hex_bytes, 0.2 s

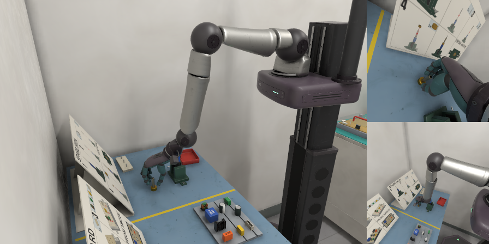R -135 623 897, -10 99 4, -99 -10 12, 25, tips 15 27 124, 21 67 125, 4 67 126, -13 67 121, -27 70 109. Base. Camera 660, -1 38 92, 100 3 0

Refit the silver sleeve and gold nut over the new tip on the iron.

8077F9814800800800BCF800800800800800800800800800800800800800800800800800800
